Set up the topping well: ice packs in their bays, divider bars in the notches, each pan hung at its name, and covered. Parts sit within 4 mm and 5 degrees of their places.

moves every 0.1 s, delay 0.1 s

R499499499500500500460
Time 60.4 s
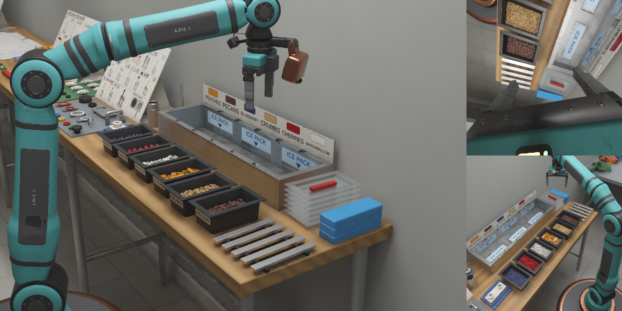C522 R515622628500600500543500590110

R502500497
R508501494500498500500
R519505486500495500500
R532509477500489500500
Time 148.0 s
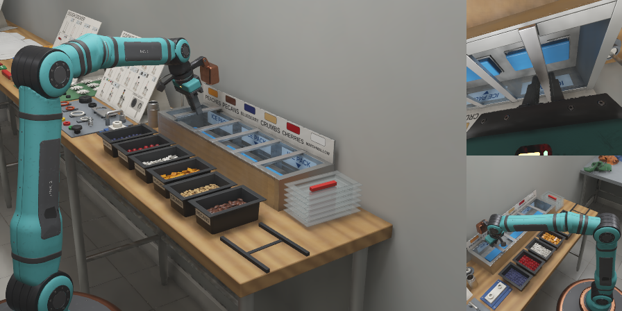C522 R468670753529594519444500583019

R501508501
R500505500500500500500
hold
hold
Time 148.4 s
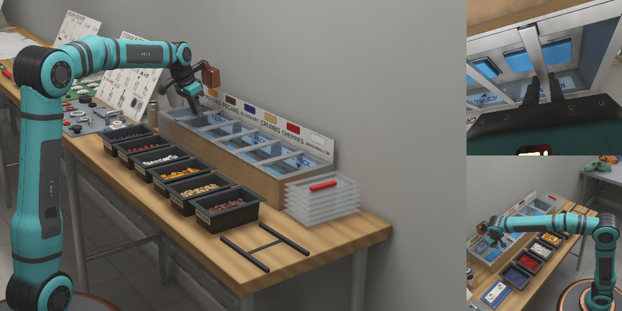C522 R469673754528594519444500583019

hold
R499502500
R499504500500500500510
hold
R499501500
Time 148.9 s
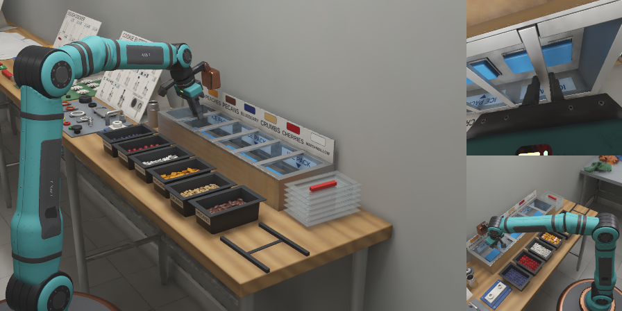C522 R469674754528594519444500583019

R499500500
hold
hold
R499498500
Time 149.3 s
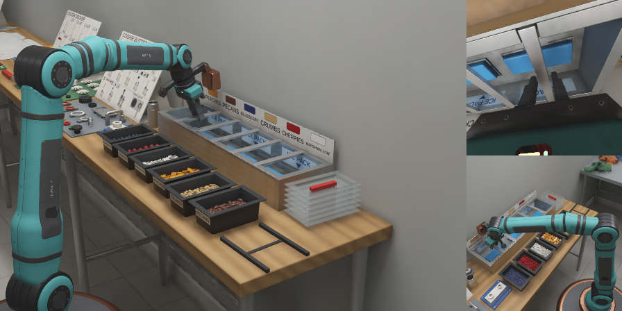C522 R469675754528594519444500583029

R499492500
R497486499
R489478496
R478474492
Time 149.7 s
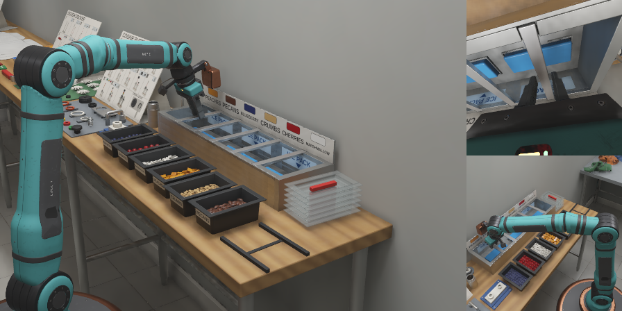C522 R468672754528594519444500583029

R462478487
R448485482500500500519
R440495480
R436501479
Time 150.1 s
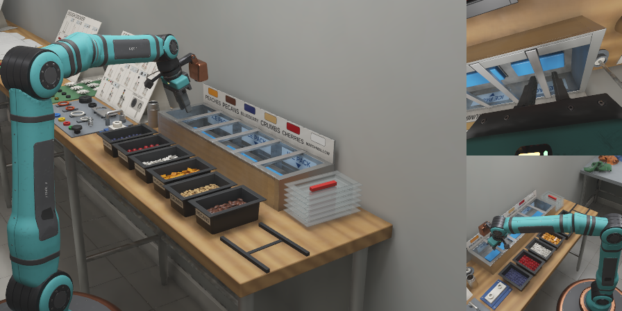C522 R453666748529594519444500583048

R436507480
R436510480
R436511480
R437512480
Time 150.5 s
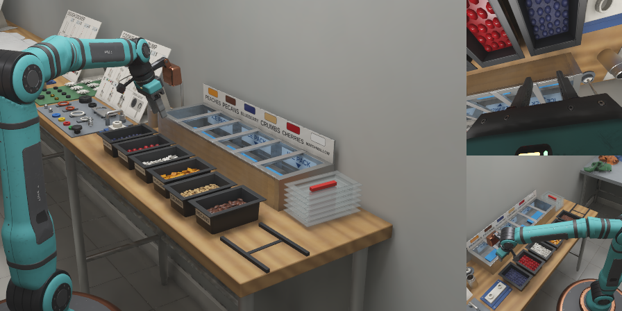C522 R432669742529594519444500583048

R440512481
R446512483
R458511487
R471508491
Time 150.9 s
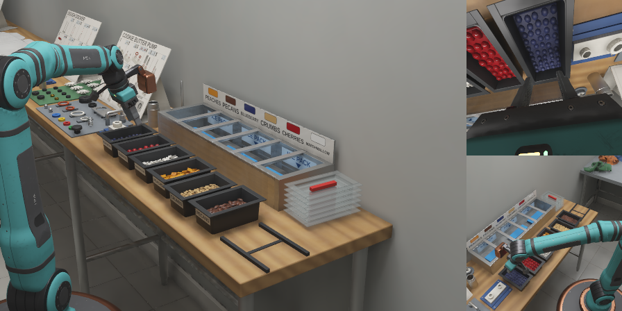C522 R415673736529594519444500583048

R485505495
hold
hold
hold
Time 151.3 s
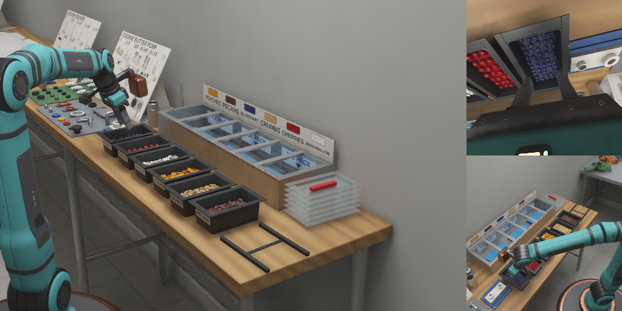C522 R410675735528594519444500583048

R499503500
R500509500
R500518500
R500524500
R500523499
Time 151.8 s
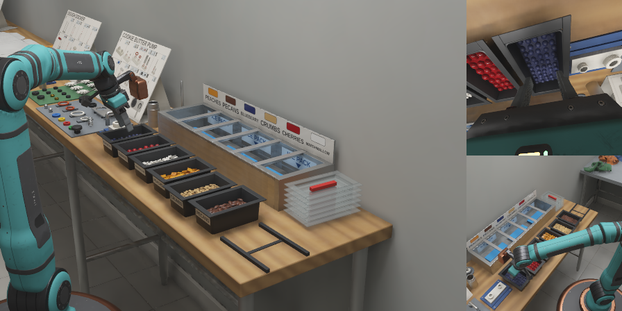C522 R410678735528594519444500583048

R500518499
R499511499
R499505500500500500516
R499501500
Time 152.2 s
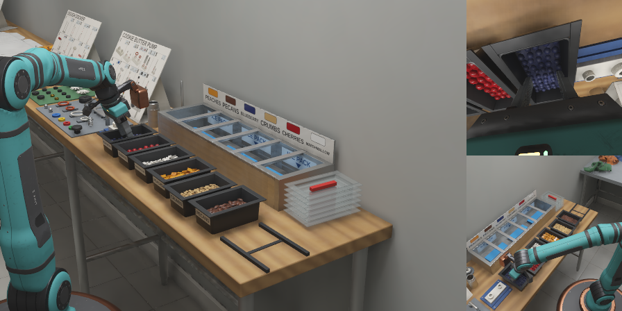C522 R410685735528594519444500583048

hold
hold
R499498500500500500508
R499493500
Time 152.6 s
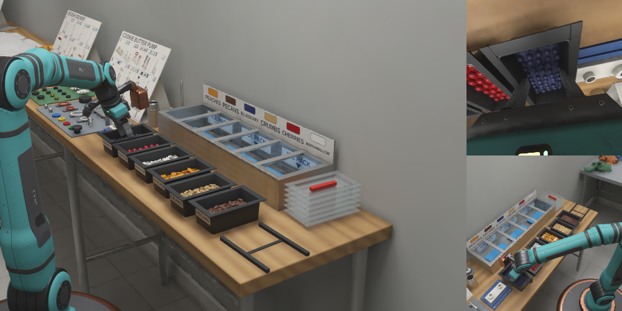C522 R410685735528594519444500583061

R500483499
R502466498
R507451497
R518444495
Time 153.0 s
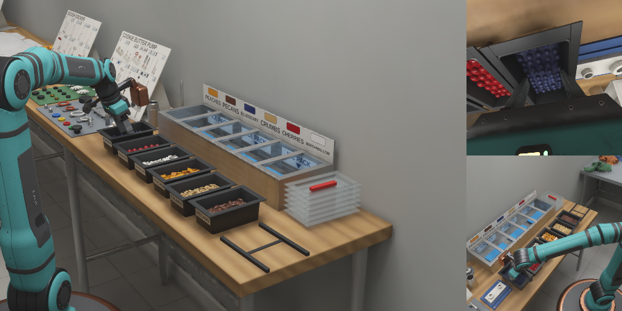C522 R410681735528594519444500583063

R531443492
R545452489
R555463487
R562476485
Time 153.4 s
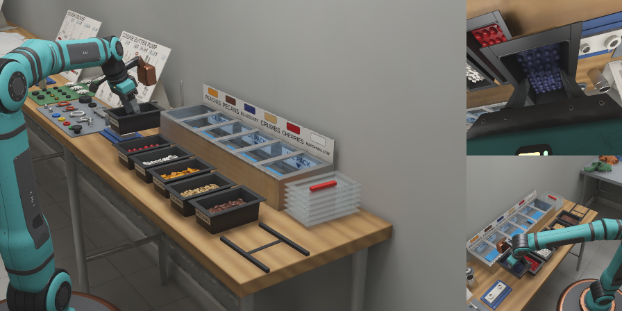C522 R419663733528594519444500583063

R566486484
R568493483
R569496483
R569498483
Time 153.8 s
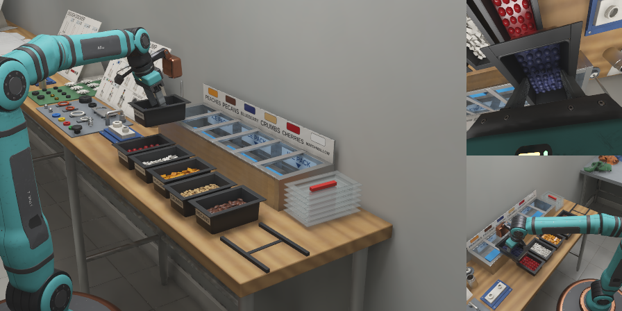C522 R441657728527594519444500583063

R569499483
R569499484
R568500485
R566500486
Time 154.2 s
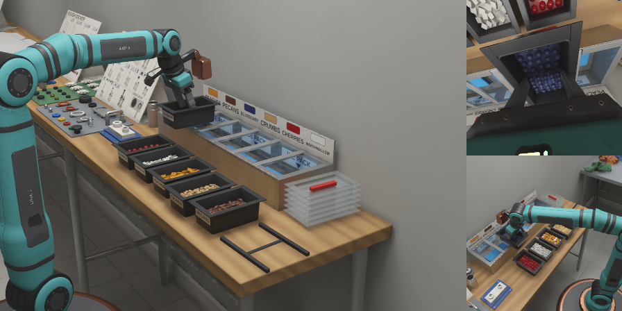C522 R465657722527594519444500583063

R561501488
R548502492
R533502496
R516501499
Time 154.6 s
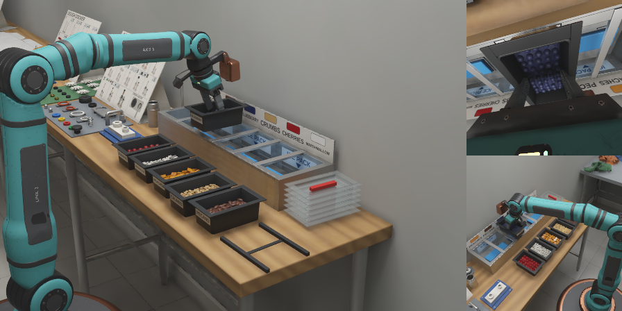C522 R487658718527594519444500583063

R506500500
hold
hold
hold
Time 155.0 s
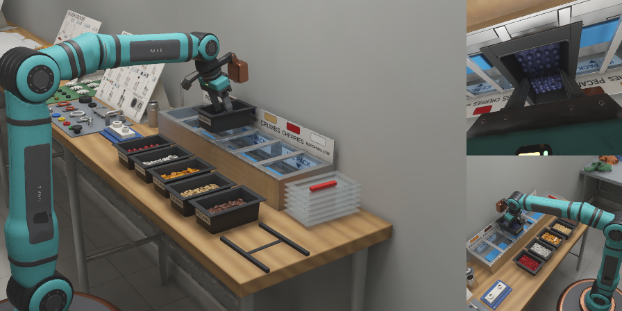C522 R491659718528594519444500583063

R501502501501500499500
R502508502
R502520502
R501531501
R500537500
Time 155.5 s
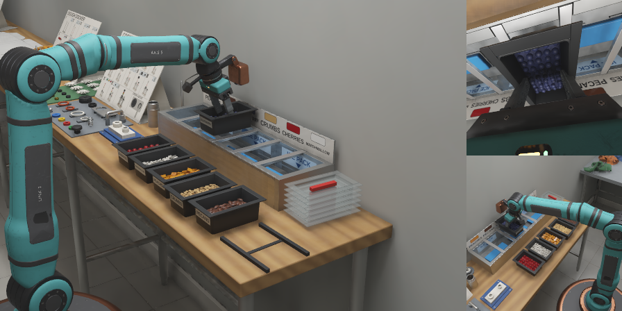C522 R492661719528594519444500583063

R499536499
R498527499
R498517499
R498507500
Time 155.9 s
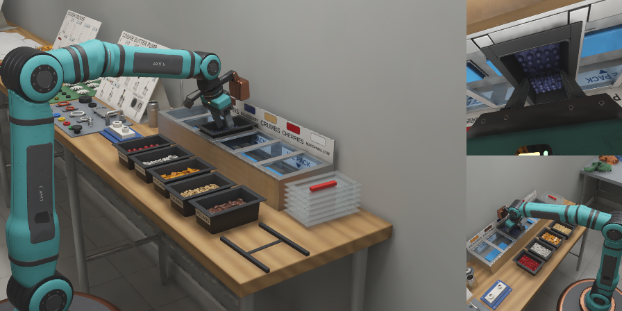C522 R492674719528594519444500583063

hold
hold
R499499499
hold
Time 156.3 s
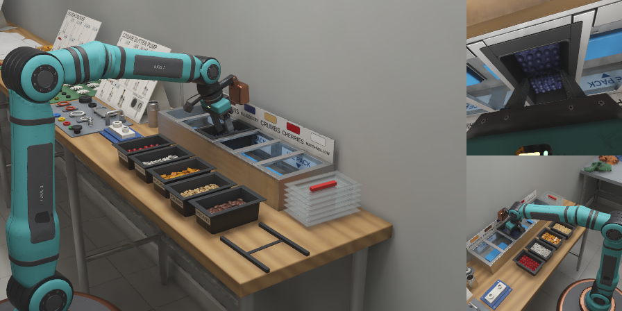C522 R492676719528594519444500583063

hold
R499498500500500499490
hold
hold
hold
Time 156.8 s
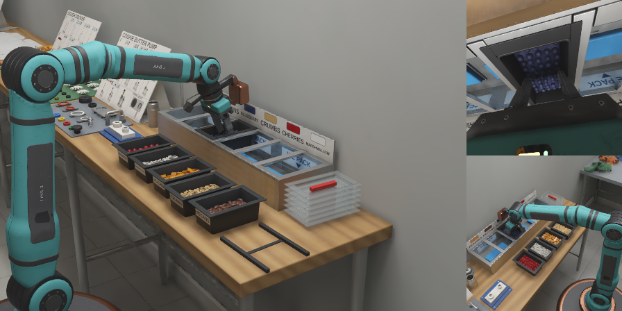C522 R492676719529594519444501583053

R499495499
R499488499
R498475498
R496459496
R492449489
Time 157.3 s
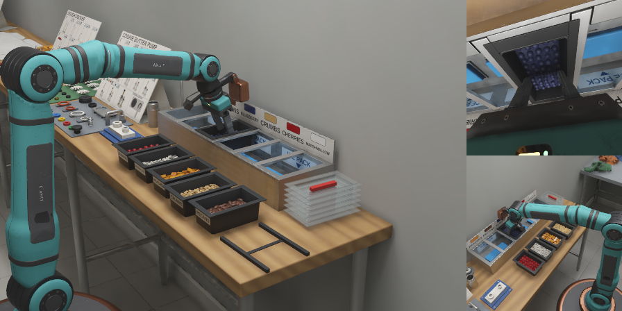C522 R492673719529594519444500583053

R486448479
R478458465
R471474453
R467492444500500500495
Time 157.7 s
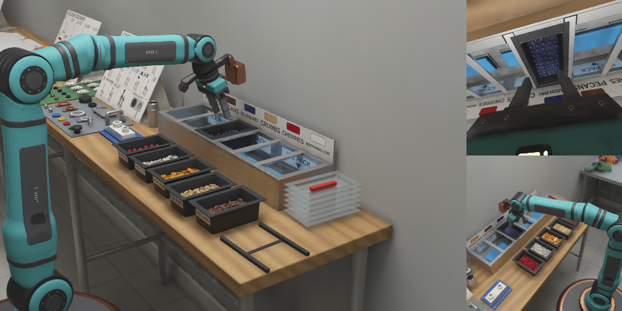C522 R488657713529594519444500583053

R466507440
R467518439
R468524440
R468527440
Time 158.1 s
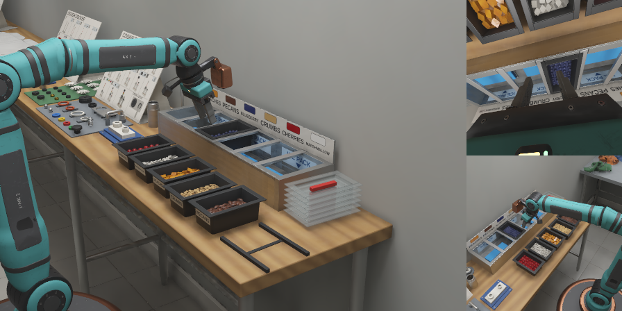C522 R478657693529594519444500583048

R468527441
R469527442
R470527445
R475524453
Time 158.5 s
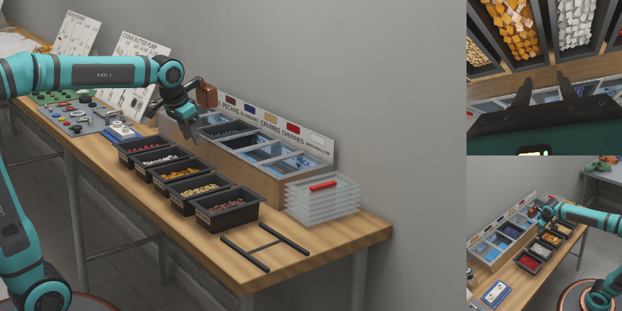C522 R467667673529594520444500583048

R481519466
R488512479499500501500
hold
hold
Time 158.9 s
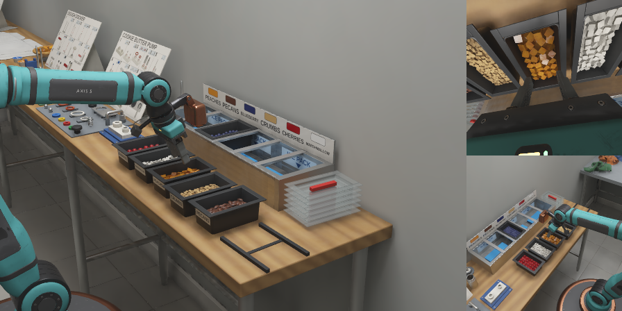C522 R460674660529594520444500583048

hold
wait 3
R500500501
hold
hold
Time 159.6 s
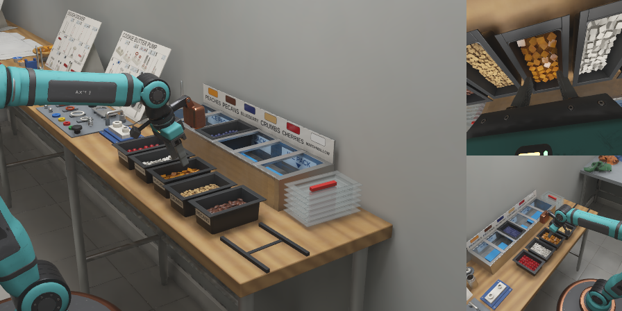C522 R460675659528594519444500583048

hold
hold
R499503501
R500509501
R500518501
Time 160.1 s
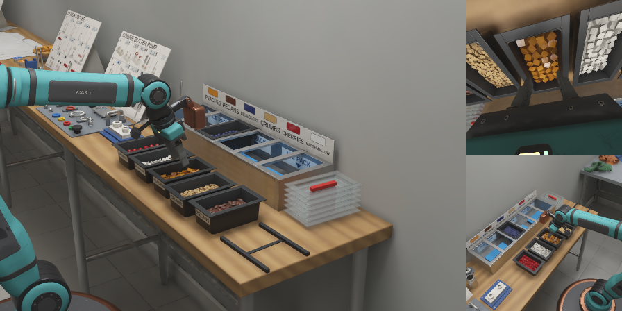C522 R460676659528594519444500583048

R500524500
R499523500
R499517500
R499510501
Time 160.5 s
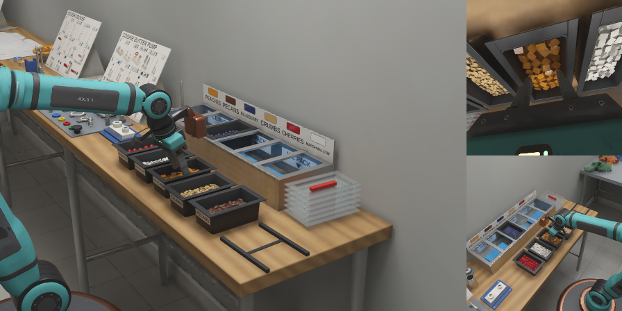C522 R460683659528594519444500583048

R499505501500501500516
hold
hold
R499500500
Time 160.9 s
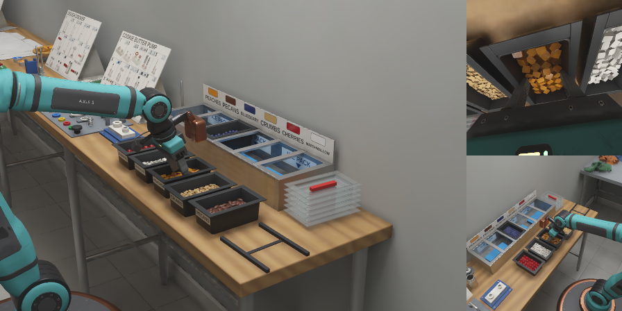C522 R460685660528594519445500583061

R499499500500500500508
R499493500
R499484500
R499467503
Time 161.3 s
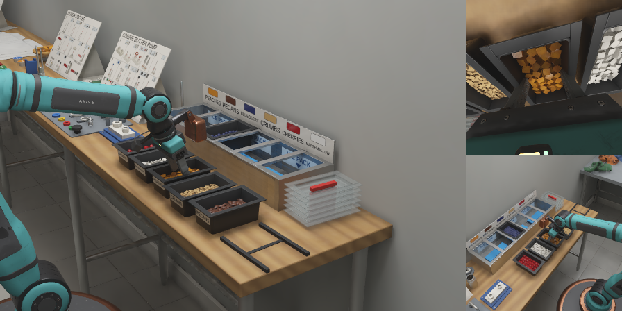C522 R460684660528594519445500583063

R499452508
R499444520
R498444532
R498453546
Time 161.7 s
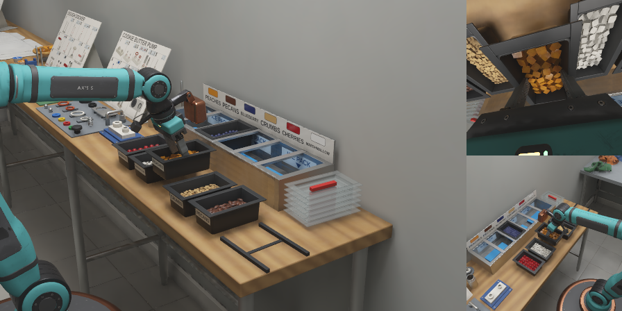C522 R460669663528594519445500583063

R498463557
R498475565
R497485569
R497493571
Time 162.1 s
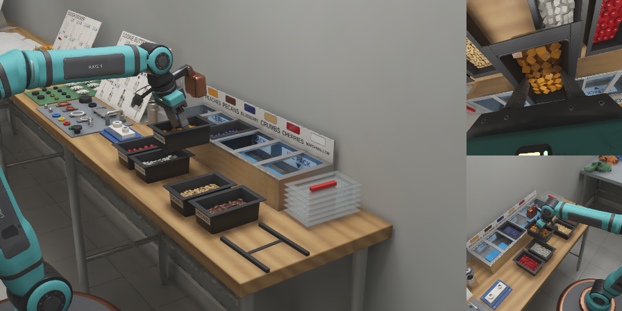C522 R460657685528594518445501583063

R497497571
R497499571
R497499571
R497499571
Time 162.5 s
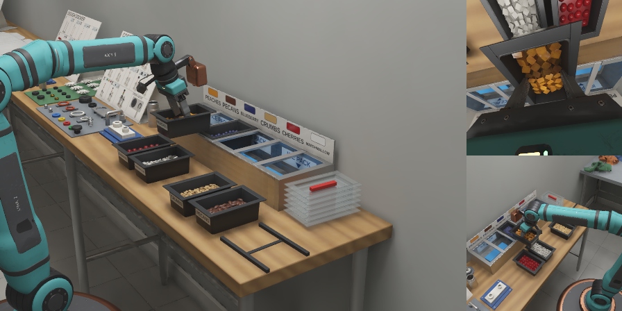C522 R459657706528594518445501583063

R497499571
R497499571
R497499571
R497499571
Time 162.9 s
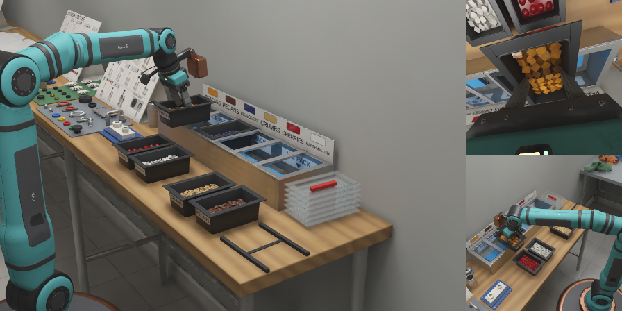C522 R459657730528594518445501583063

R498500570
R499500567
R501501561
R502501547
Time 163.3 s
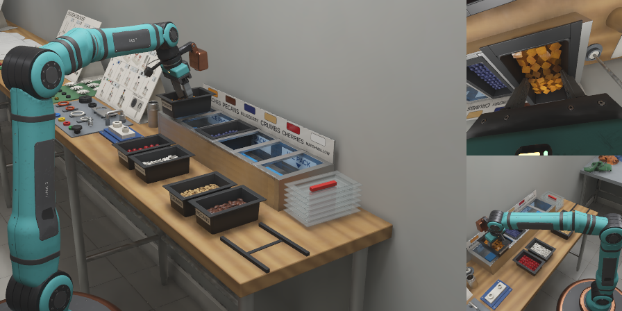C522 R459657754528594518445500583063

R503502532
R502500517
hold
hold
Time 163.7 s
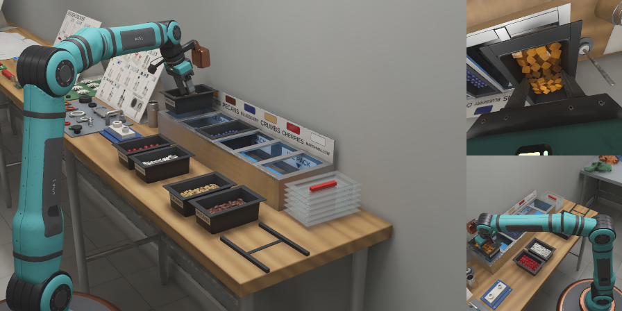C522 R460658765528594518445500583063

hold
hold
R501503500
R503509501500499499500
R503521501
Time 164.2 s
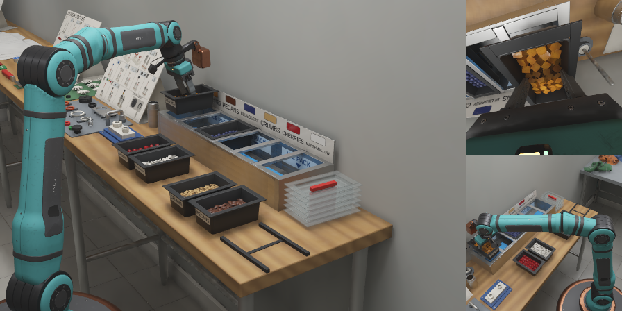C522 R461660765528594519445500583063

R501532500
R499537499
R499535499
R499526500
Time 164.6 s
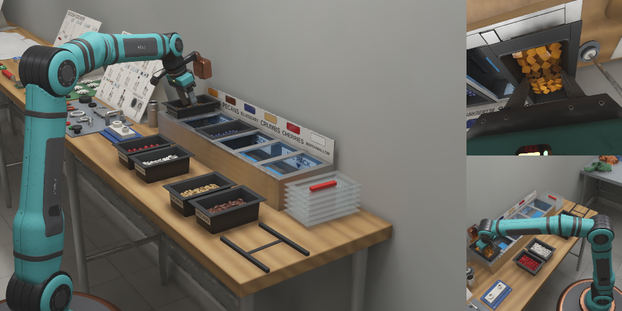C522 R461670766529594519444500583063

R498518500
R498508499
hold
hold
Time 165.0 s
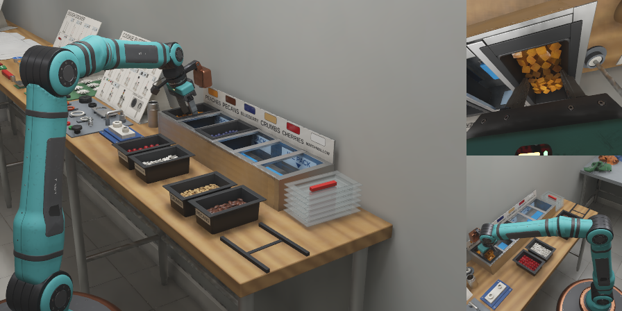C522 R461676766528594519444500583063

hold
R499500500500500500490
hold
hold
hold
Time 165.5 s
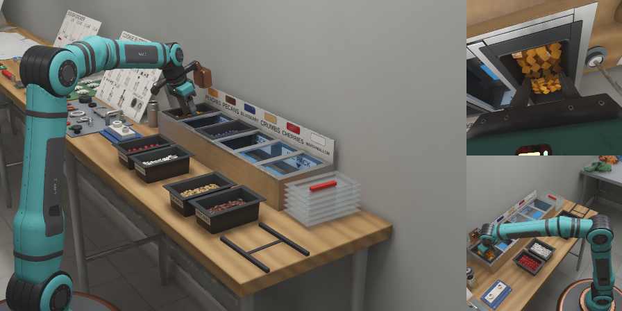C522 R461677766528594519444500583053

R499497499
R499492499
R499485499
R498471499
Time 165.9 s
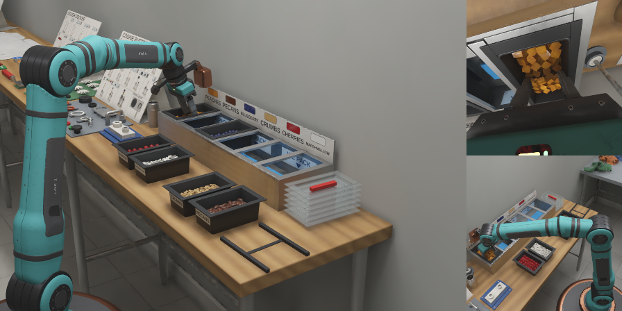C522 R461676765528594519444500583053

R496459496
R491450489
R485450480
R478458469
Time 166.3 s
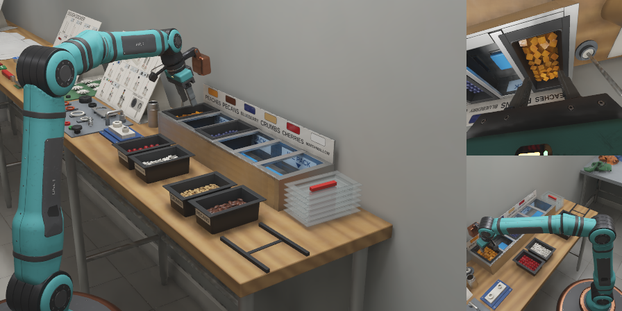C522 R460663764528594519444500583053

R472470459500500500495
R468485452
R465497448
R465507446
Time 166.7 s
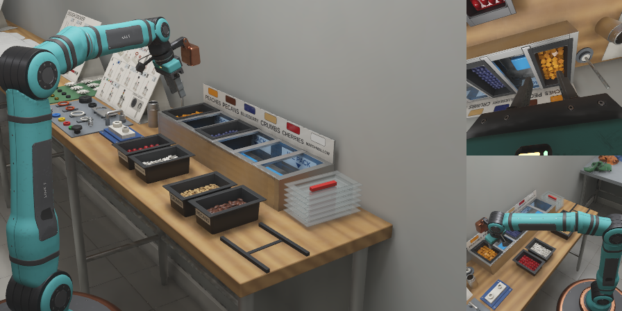C522 R451653750528594519444500583048

R465514446
R466518446
R467520447
R468523447
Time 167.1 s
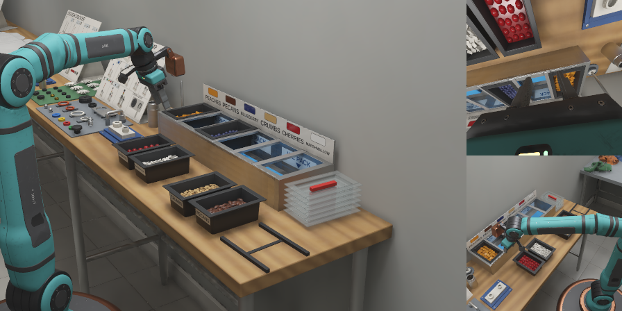C522 R438659729529594519444500583048

R469526449
R472530454
R476531462
R483528474
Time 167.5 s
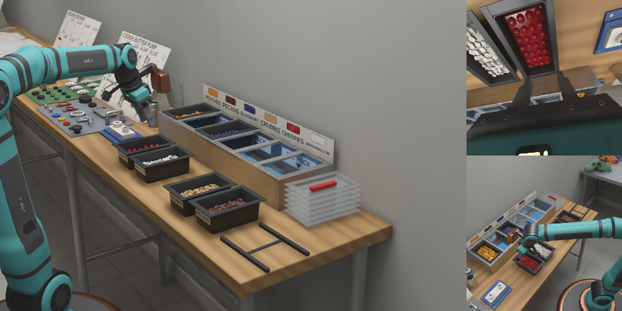C522 R429669714529594519444500583048

R490521485
R495513494
hold
hold
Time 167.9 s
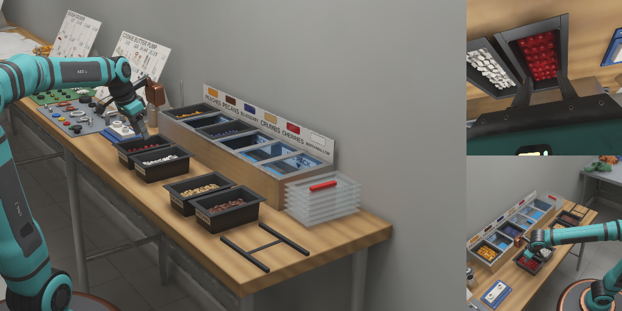C522 R427675710528594519444500583048

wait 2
R500503500
R501509500500501500500
R501518500
R500524500
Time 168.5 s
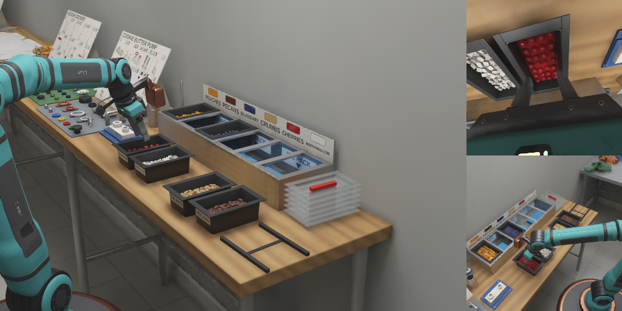C522 R427677710528594519444500583048

R499522500
R499518500
R499510500
R499505500500500500516
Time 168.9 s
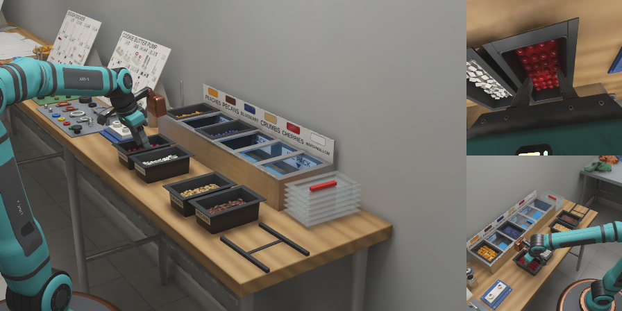C522 R427684710528594519445500583048

hold
R499500500
hold
R499499500500500500508
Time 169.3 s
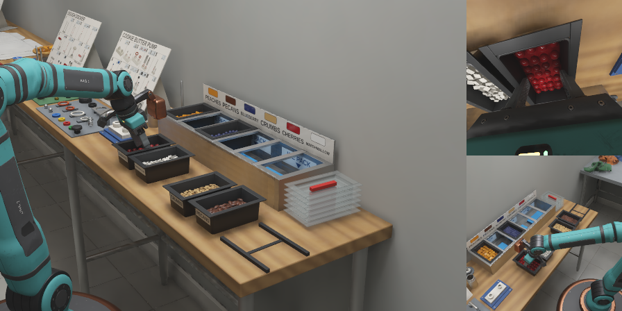C522 R427685710528594519445500583061

R499493500
R499485499
R501468498
R505454496
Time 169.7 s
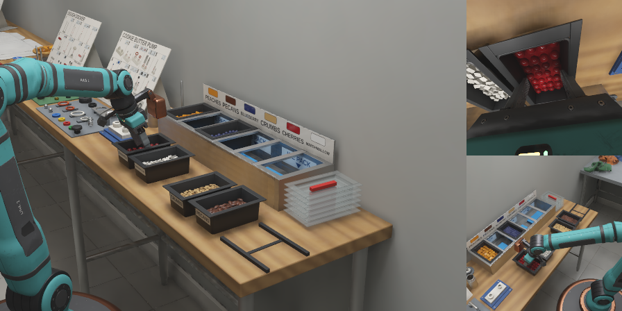C522 R427683710528594519445500583063

R515444493
R527444488
R540451483
R549461479
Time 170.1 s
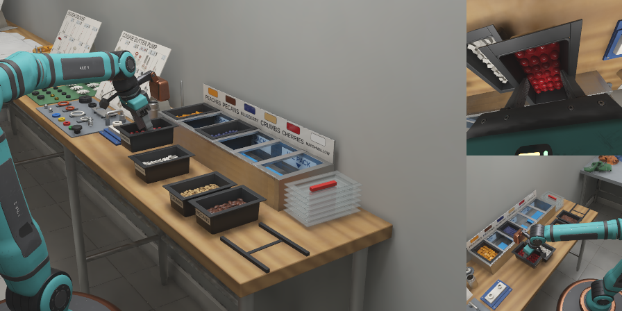C522 R433666707528594519445500583063

R556474475
R560484474
R562492472
R563496473
